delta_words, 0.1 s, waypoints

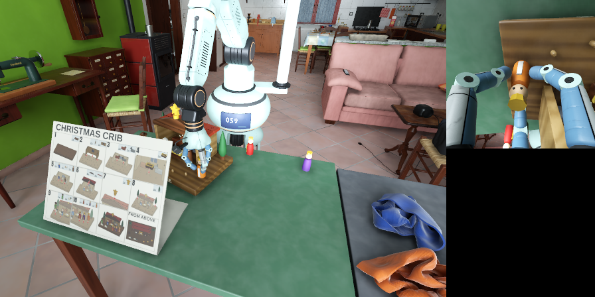R -79 486 645, 7 100 -3, -40 6 92, 31, tips 0 -23 146, 19 11 147, -22 12 146. Base. Camera 559, 0 54 84, 100 0 0

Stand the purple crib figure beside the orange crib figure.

R right 0 tipnear 1 open 10t500496500i505503500m496503500 B500500500
